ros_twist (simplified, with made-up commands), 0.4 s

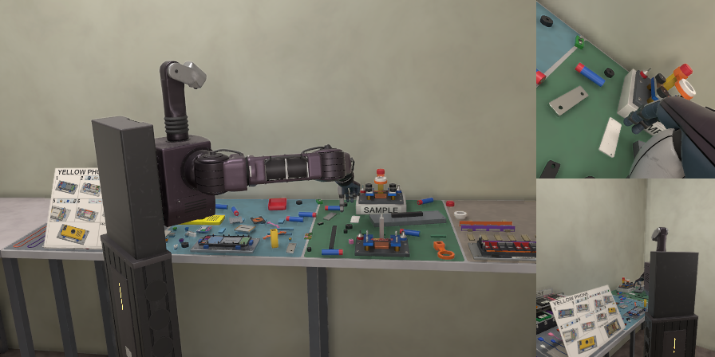R 632 -43 84, 4 3 -100, 85 52 5, 81, tips 13 -8 104, 20 87 105, 5 87 105, -8 34 56, -18 33 50. Base. Camera -566 -1380 669, 53 81 -26, 82 -56 -5

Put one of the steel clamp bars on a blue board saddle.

twist: {linear: {x: 0.049, y: 0.229, z: -0.074}, angular: {x: -0.05, y: 0.09, z: -0.20}}
gripper: {position: 0.081}
thumb: {thumb_x: 0.000, thumb_y: 0.000, thumb_z: 0.000}
index: {index_x: 0.000, index_y: 0.000, index_z: 0.000}
middle: {middle_x: 0.000, middle_y: 0.000, middle_z: 0.000}
ring: {ring_x: 0.000, ring_y: 0.000, ring_z: 0.000}
little: {little_x: 0.000, little_y: 0.000, little_z: 0.000}
cmd_vel: {linear: {x: 0.000, y: 0.000}, angular: {z: 0.000}}
